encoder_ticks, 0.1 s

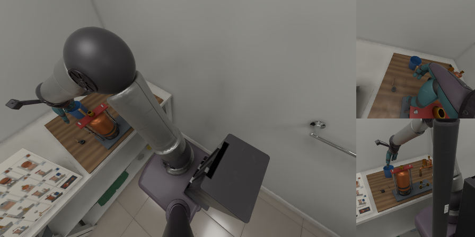R joints -10 21 6 99 -18 22 54, 599 160 1046, 5 33 -94, 95 -29 -5, 56, tips 15 11 124, 24 82 126, 6 83 125, -10 40 66, -21 39 60. Torso joints 677. Base. Camera -19 99 1547, 30 -42 -86, -81 -58 0
1935,2290,2121,3174,1841,2303,2658,56,15,11,124,24,82,126,6,83,125,-10,40,66,-21,39,60,677,0,0,2048

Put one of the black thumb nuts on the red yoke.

1711,2426,1950,3060,1738,2364,2970,47,15,15,125,24,77,126,6,78,125,-10,40,66,-21,39,60,677,0,0,2048
